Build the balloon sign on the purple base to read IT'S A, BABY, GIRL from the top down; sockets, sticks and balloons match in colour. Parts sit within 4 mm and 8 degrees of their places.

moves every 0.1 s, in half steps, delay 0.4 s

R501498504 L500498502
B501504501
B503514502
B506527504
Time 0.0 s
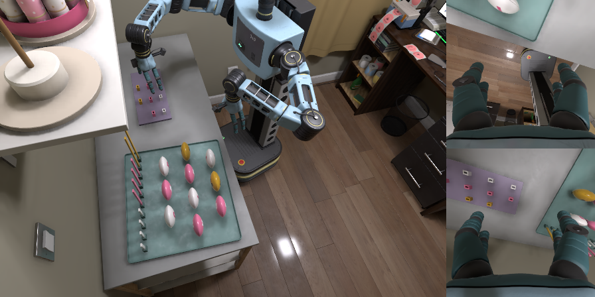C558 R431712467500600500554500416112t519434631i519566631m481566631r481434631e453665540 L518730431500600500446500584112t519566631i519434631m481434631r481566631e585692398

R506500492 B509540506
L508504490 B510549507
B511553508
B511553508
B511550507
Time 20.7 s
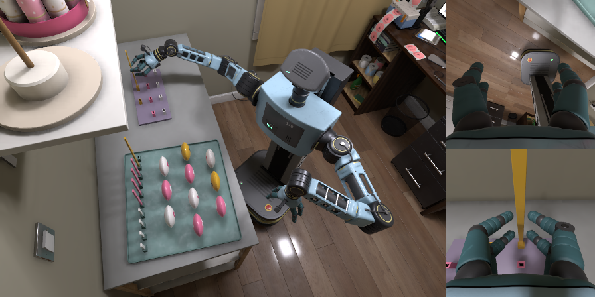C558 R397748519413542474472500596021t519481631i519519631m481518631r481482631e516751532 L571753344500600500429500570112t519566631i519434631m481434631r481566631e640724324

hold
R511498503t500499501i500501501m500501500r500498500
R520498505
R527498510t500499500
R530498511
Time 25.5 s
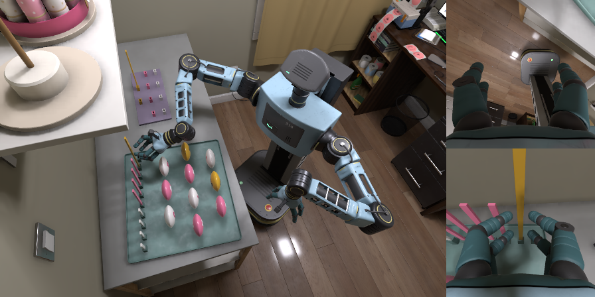C558 R422749399411542480478500598024t519480631i519520631m481520631r481480631e471710485 L571753344500600500429500570112t519566631i519434631m481434631r481566631e640724324

hold
Rt500503501i500498501m500498501r500502501
Rt500505500
Rt500505500i500495500m500495500r500505500
Rt500505500i500495500m500495500r500505500
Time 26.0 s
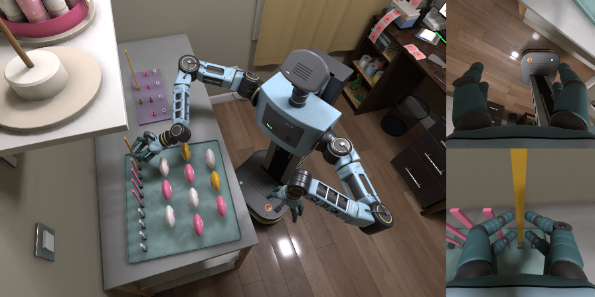C558 R418750398411542480478500598017t519482631i519516631m481516631r481484631e471710484 L571753344500600500429500570112t519566631i519434631m481434631r481566631e640724324

Rt500503500i500495500m500495500r500505500
Rt500500499i500501500m500495500r500505500
Ri500500499m500495500r500505500
Rt500500499m500495500r500505500
Rt500501500i500497499m500499500r500501500
Rt500506499i500490497m500494497r500506497
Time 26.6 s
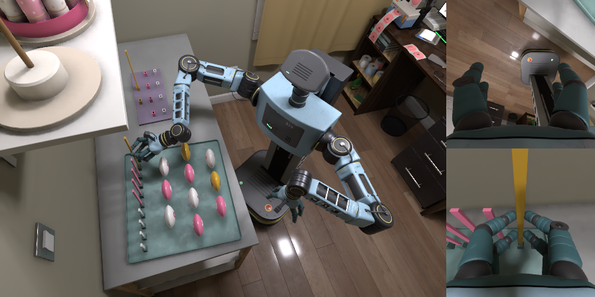C558 R418750398411542480478500598009t519487632i519513632m481511631r481489631e471710484 L571753344500600500429500570112t519566631i519434631m481434631r481566631e640724324

Rt500510496i500484494m500487493r500513493
Rt500512495i500482492m500484491r500516491
hold
Rt500512495i500482492m500485492r500515492
hold
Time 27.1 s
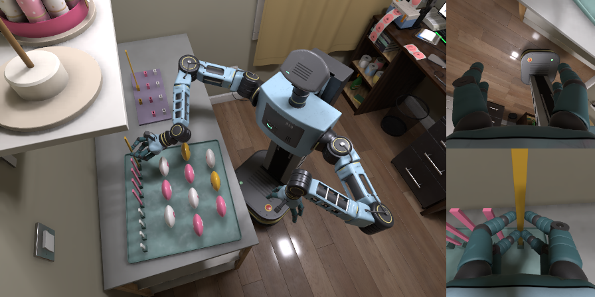C558 R418750398411542480478500598009t519487631i519512631m481507631r481493631e471710484 L571753344500600500429500570112t519566631i519434631m481434631r481566631e640724324

hold
R500486500
R500472500
R502460500e504480501
R502454501
R503456503
R501458512
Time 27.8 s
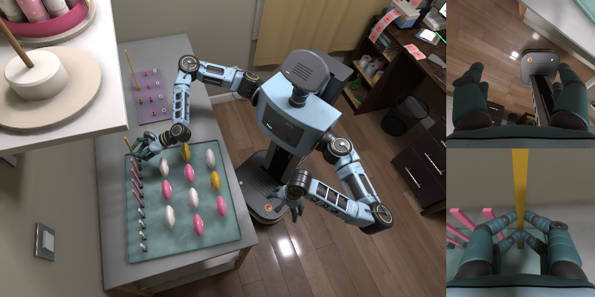C558 R418750398411542480478500598007t519488631i519511631m481505630r481495630e471710484 L571753344500600500429500570112t519566631i519434631m481434631r481566631e640724324

R496466534500498500500
R490472560
R485478586500498500500
R481482606500498500500
R480486618500496500500
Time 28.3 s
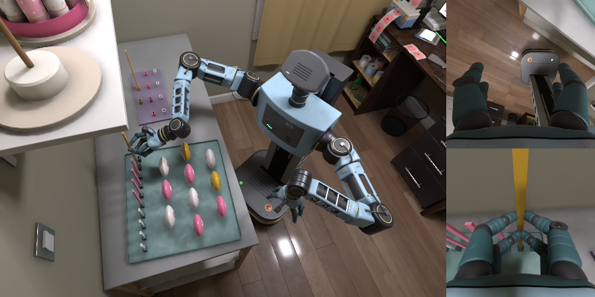C558 R418741398411542480478500598007t519488631i519511631m481505630r481495630e472707485 L571753344500600500429500570112t519566631i519434631m481434631r481566631e640724324

R480490627
R480494633500496498500
R478496635
R478498635500498500500
R478500635500498500500e579578569
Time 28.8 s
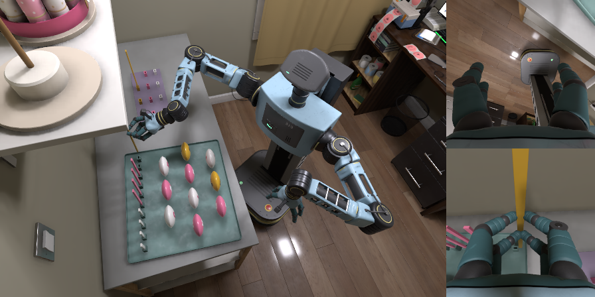C558 R415736417412542478476500597007t519488631i519511631m481505630r481495630e477713504 L571753344500600500429500570112t519566631i519434631m481434631r481566631e640724324

R478500635e578572555
R478502635500498500500e577564545
R480504633e573554535
R479506631e567542529
R482508624500500502500e556536519
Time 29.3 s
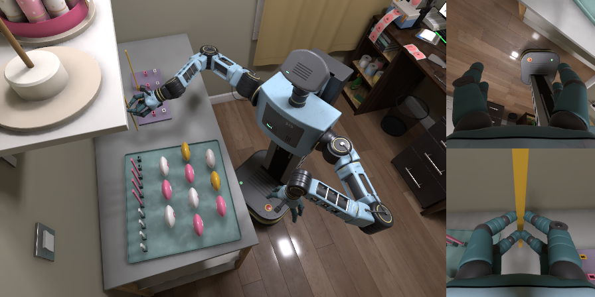C558 R410736446413543475473500596007t519488631i519511631m481505630r481495630e493730525 L571753344500600500429500570112t519566631i519434631m481434631r481566631e640724324

R482508616e547526515
R485508603e538518511
R488506585500500502500e529512507
R492502560e517508504
R497500536
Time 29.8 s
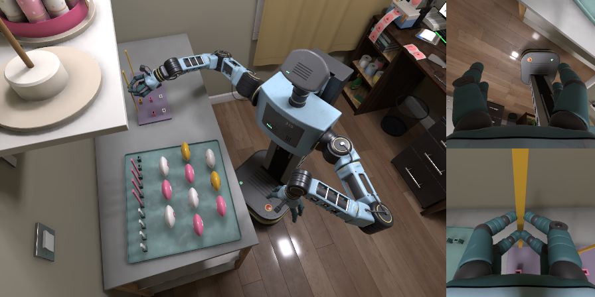C558 R405737475413543474471501596007t519488631i519511631m481505630r481495630e509742533 L571753344500600500429500570112t519566631i519434631m481434631r481566631e640724324

R500498515
R501498506
hold
hold
hold
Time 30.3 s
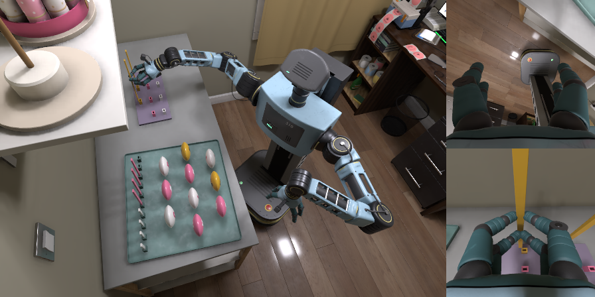C558 R402738493413542474471500596007t519489631i519511631m481505630r481495630e515745535 L571753344500600500429500570112t519566631i519434631m481434631r481566631e640724324

hold
hold
R503498497
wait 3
R507504511
R509510518
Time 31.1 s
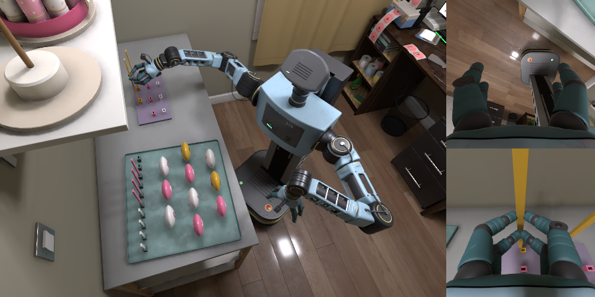C558 R402738493413542474471500596007t519489631i519511631m481505630r481495630e515745535 L571753344500600500429500570112t519566631i519434631m481434631r481566631e640724324

R509510518
hold
hold
hold
hold
R502502501
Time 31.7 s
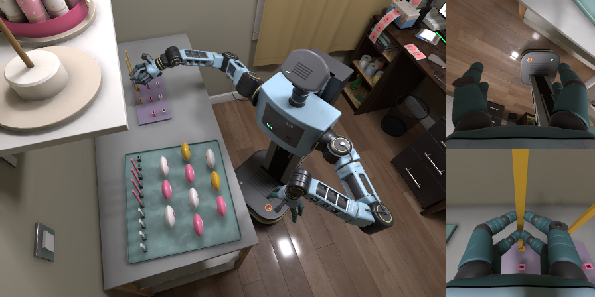C558 R403740495413542474471500596007t519489631i519511631m481505630r481495630e517746535 L571753344500600500429500570112t519566631i519434631m481434631r481566631e640724324

R502506501
R502510500
R502512500
R502512500
R504512501
R504512499
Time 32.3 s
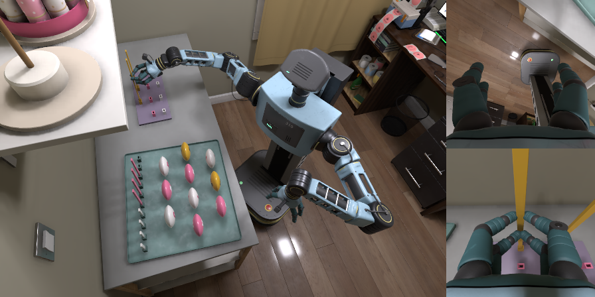C558 R403741496413542474471500596007t519489631i519511631m481505630r481495630e518746535 L571753344500600500429500570112t519566631i519434631m481434631r481566631e640724324

R504512499
R504510499e501508498
R504510499e503510497
R504512499
R504512499
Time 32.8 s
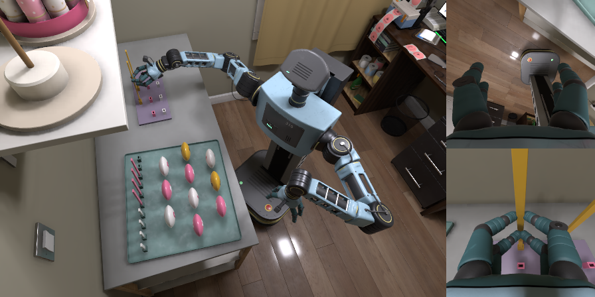C558 R403744496413542474471500596007t519488631i519511631m481505630r481495630e519747535 L571753344500600500429500570112t519566631i519434631m481434631r481566631e640724324

R504512501t500508497i500487495m500489495r500511495
Rt500502499i500496499m500497499r500503499
Rt500499500i500501500m500501500r500499500
Rt500496500i500503500m500503500r500497500
Rt500495500i500505500m500506500r500494500
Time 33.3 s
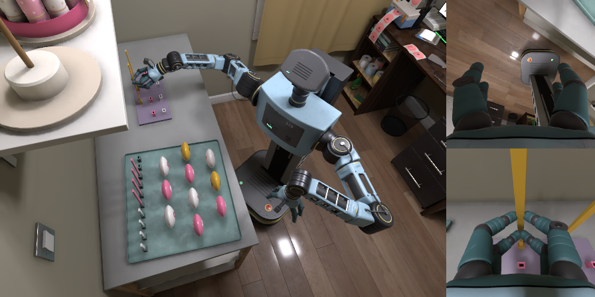C558 R404747495413542474471500596007t519488631i519511631m481505630r481495630e520748535 L571753344500600500429500570112t519566631i519434631m481434631r481566631e640724324

Rt500492500i500507499m500510500r500490500
Rt500496500i500505499
Rt500499500m500507500r500493500
hold
hold
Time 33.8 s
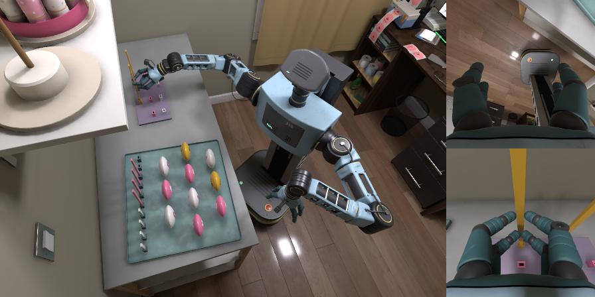C558 R404748495413542474471500596013t519485631i519514631m481509630r481491630e520748535 L571753344500600500429500570112t519566631i519434631m481434631r481566631e640724324

R511498501t500499500i500501500m500503500r500497500
R517498504
R525498510
R528498512
R530498497502500500500
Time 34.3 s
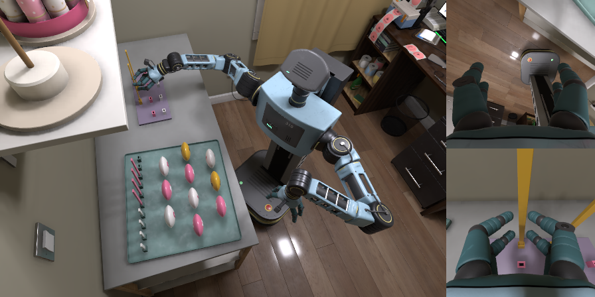C558 R404748495413542474471500596021t519482631i519519631m481518631r481482631e520748535 L571753344500600500429500570112t519566631i519434631m481434631r481566631e640724324

R533498475e514510499
R533496442501500498500e499508496
R534494413e482504494
R531494387501500496500e461496491
R528494373e444488489
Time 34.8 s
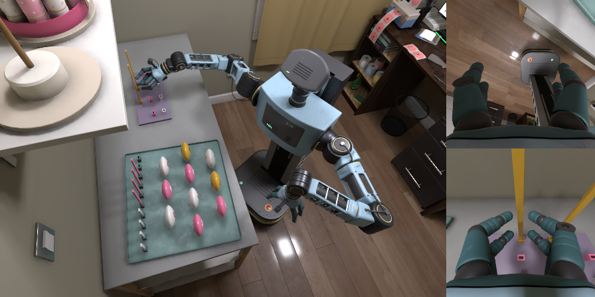C558 R409748496413542474471500596023t519480631i519520631m481520631r481480631e524749536 L571753344500600500429500570112t519566631i519434631m481434631r481566631e640724324

R526494368499502496500e426478484
R524496366e414466478
R522496367500502498500
R522498367502502500500
R520498367500502500500e391400451
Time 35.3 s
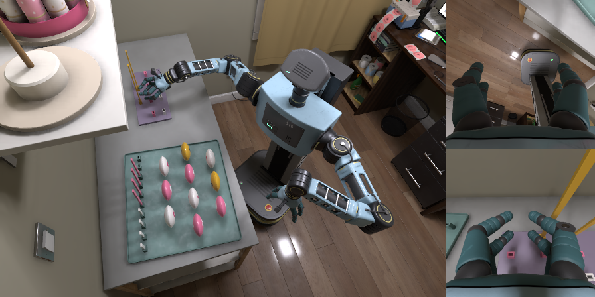C558 R415747477414544475472499596023t519480631i519520631m481520631r481480631e519749534 L571753344500600500429500570112t519566631i519434631m481434631r481566631e640724324

R520500365500502500500
R521502363
R521502363498502500500
R524500364498502500500
R524502364499502502500
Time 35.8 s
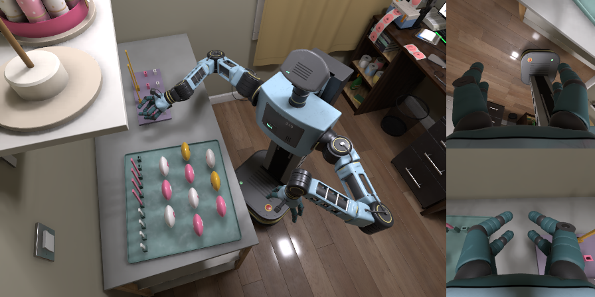C558 R419747447414545478474499597023t519480631i519520631m481520631r481480631e498737528 L571753344500600500429500570112t519566631i519434631m481434631r481566631e640724324

R524502364499502502500
R524502366499502502500
R525502376499502502500e477460359
R522502389499500502500e490470377
R517500419e496484412
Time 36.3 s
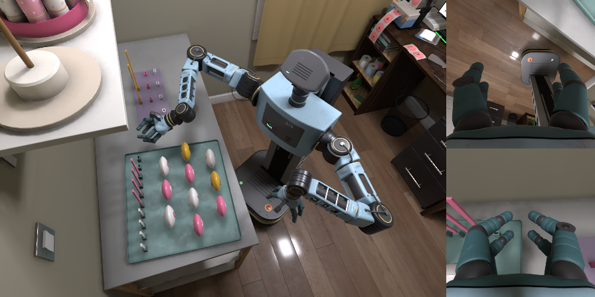C558 R423748417413545479477499597023t519480631i519520631m481520631r481480631e477715504 L571753344500600500429500570112t519566631i519434631m481434631r481566631e640724324

R511498452
R505498480
R502498493
hold
hold
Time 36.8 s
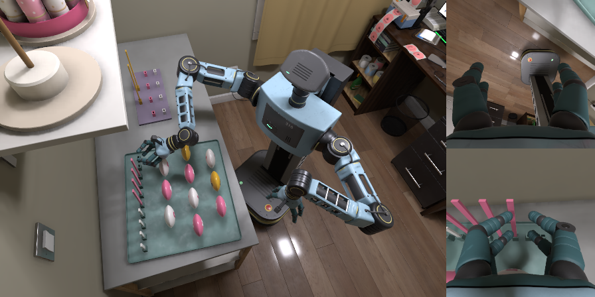C558 R427749391412543481479499598023t519480631i519520631m481520631r481480631e471706476 L571753344500600500429500570112t519566631i519434631m481434631r481566631e640724324

hold
hold
hold
R499498504
hold
R499498504
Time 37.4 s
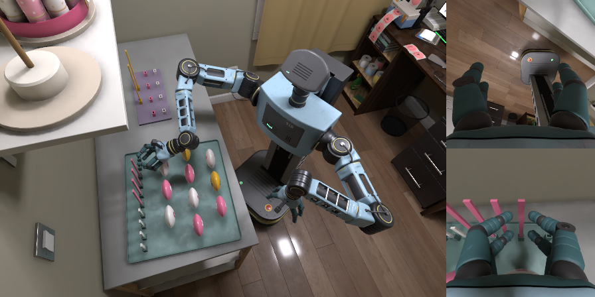C558 R427749388412543480478500598023t519480631i519520631m481520631r481480631e471706473 L571753344500600500429500570112t519566631i519434631m481434631r481566631e640724324

hold
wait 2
R487504499499502502500
R474506496
R467510494t500503499i500495499m500495499r500505499
R469508493t500502500i500498500m500498500r500502500
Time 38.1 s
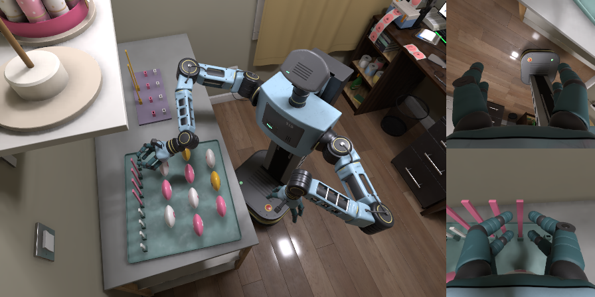C558 R427749388412543480478500598023t519480631i519520631m481520631r481480631e471706473 L571753344500600500429500570112t519566631i519434631m481434631r481566631e640724324

R481504497t500504499i500495499m500495499r500506499
Rt500499501i500501501m500501501r500499501
Rt500503499i500494498m500494498r500506498
Rt500503501i500497501m500498501r500502501
Rm500497501r500503501
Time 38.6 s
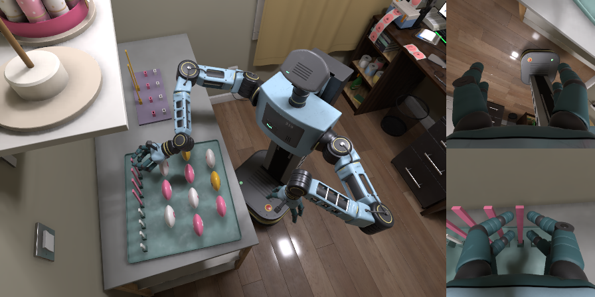C558 R421750387411542481479500598019t519482630i519517630m481518630r481482630e471707472 L571753344500600500429500570112t519566631i519434631m481434631r481566631e640724324

Rt500503501i500498501m500498501r500502501
Rt500504500i500496500m500496500r500504500
Rt500505500m500495500r500505500
Rt500501500i500501500
Rm500496501r500504501
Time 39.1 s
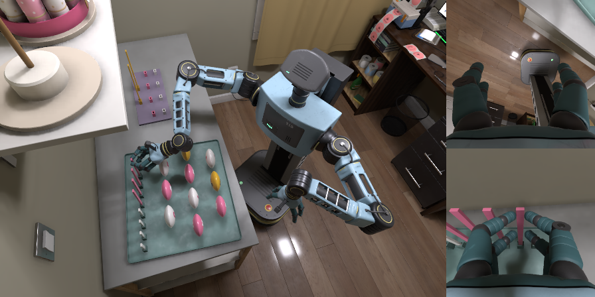C558 R421750387411542481479500598012t519486631i519514631m481514631r481486631e471707472 L571753344500600500429500570112t519566631i519434631m481434631r481566631e640724324

Rt500499499m500496500r500504500
Ri500499500m500495500r500505500
Rt500504498i500495498m500497498r500503498
Rt500508497i500489496m500491495r500509495
Rt500512496i500483493m500485492r500515492
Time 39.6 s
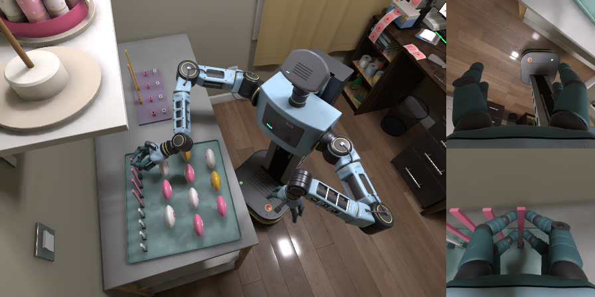C558 R421750387411542481479500598011t519487632i519514631m481509631r481491631e471707472 L571753344500600500429500570112t519566631i519434631m481434631r481566631e640724324

Rt500512496i500482492m500484492r500516492
Rr500515492
hold
hold
hold
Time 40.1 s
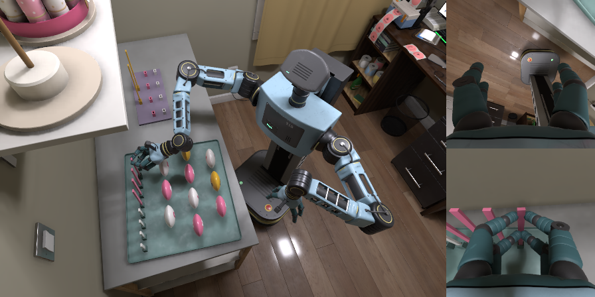C558 R421750387411542481479500598007t519490630i519513631m481506630r481495630e471707472 L571753344500600500429500570112t519566631i519434631m481434631r481566631e640724324

hold
hold
R502500500
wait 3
R500486502
R501474504
R500460502
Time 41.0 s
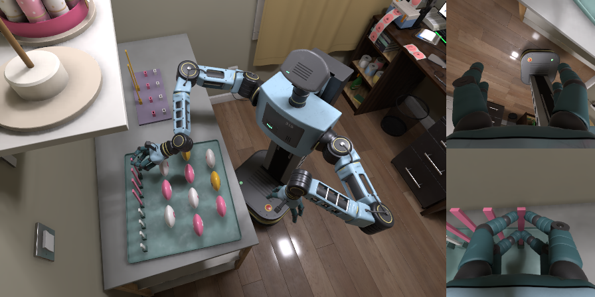C558 R421750387411542481479500598007t519490631i519513631m481506630r481495630e471707471 L571753344500600500429500570112t519566631i519434631m481434631r481566631e640724324

R502456501
R501454504
R500458515
R497462538
R494468565500498500500
R490474593
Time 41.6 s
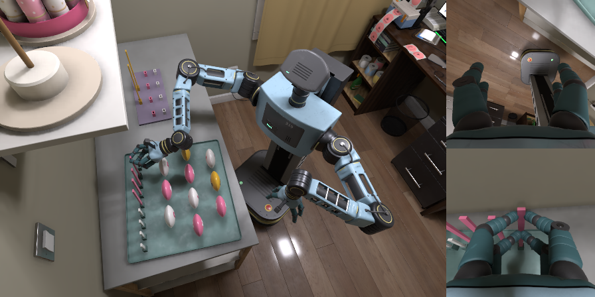C558 R421745387411542481479500598007t519490631i519513631m481506630r481495630e471706472 L571753344500600500429500570112t519566631i519434631m481434631r481566631e640724324

R487478613500496500500
R486482625500496500500
R486486633500496498500
R487488635
R489490637500498500500
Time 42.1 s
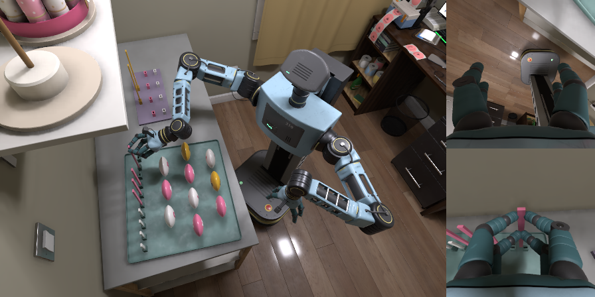C558 R420737396412542480478500597007t519490631i519513631m481506630r481495630e472705484 L571753344500600500429500570112t519566631i519434631m481434631r481566631e640724324

R489492637500496500500
R490494639e582596595
R491496638502498500500e586598579
R493498636502498500500e584594557
R493498636
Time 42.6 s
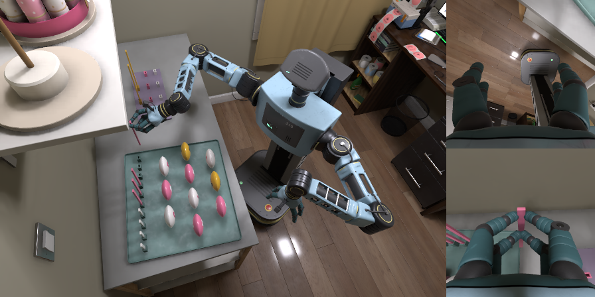C558 R417734425413543477475501597007t519490631i519513631m481506630r481495630e481718512 L571753344500600500429500570112t519566631i519434631m481434631r481566631e640724324

R493498638500498500500
R493500638e583560528
R491500638e575550520
R489502637e563540513
R489504637e554530509
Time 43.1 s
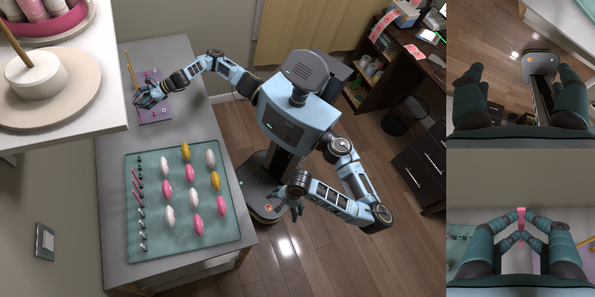C558 R415733455414543474472500596007t519490631i519513631m481506630r481495630e500738529 L571753344500600500429500570112t519566631i519434631m481434631r481566631e640724324

R487506635e545522505
R485506636e532516502
R480508635e521510501
R478508633e508506500
R476510634
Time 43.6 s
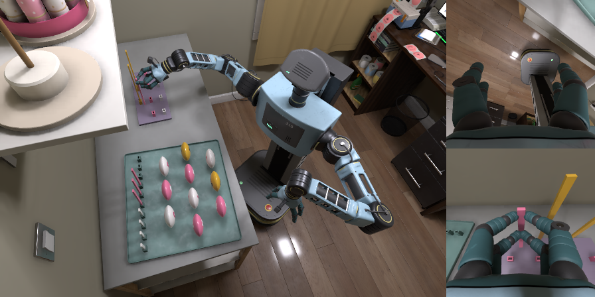C558 R413734485414543473471501596007t519490631i519513631m481506630r481495630e517749534 L571753344500600500429500570112t519566631i519434631m481434631r481566631e640724324

R475510632500502502500
R476510628e483492498
R476510619e474490496
R479510604500502502500e472486497
R483508587e474486496
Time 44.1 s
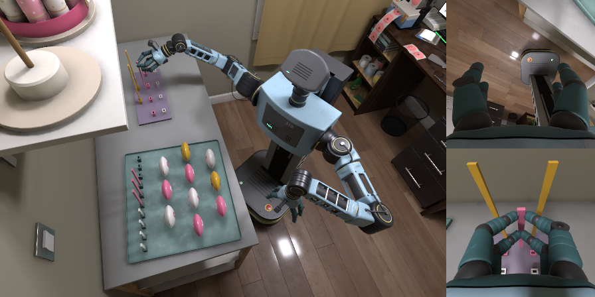C558 R408736515414543473471501596007t519490631i519513631m481506630r481495630e521752534 L571753344500600500429500570112t519566631i519434631m481434631r481566631e640724324

R488504561
R495502536
R498500515502502501500
hold
hold
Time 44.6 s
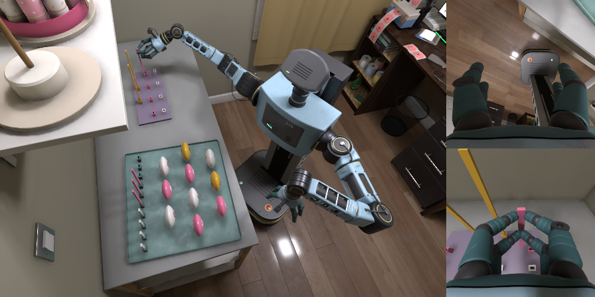C558 R403739541413542473471501596007t519490631i519513631m481506630r481495630e516749533 L571753344500600500429500570112t519566631i519434631m481434631r481566631e640724324

hold
hold
hold
R504496499
hold
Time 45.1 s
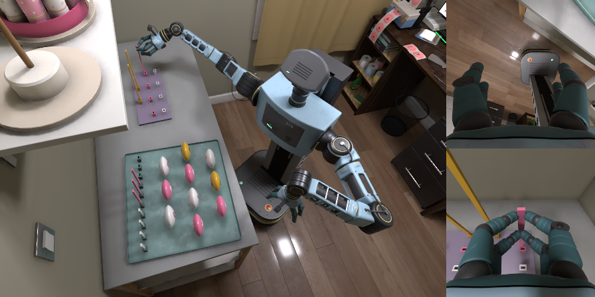C558 R402739546413542474472500596007t519490631i519513631m481506630r481495630e514748533 L571753344500600500429500570112t519566631i519434631m481434631r481566631e640724324

hold
hold
R503502505
R504506509500498498500
R504506509
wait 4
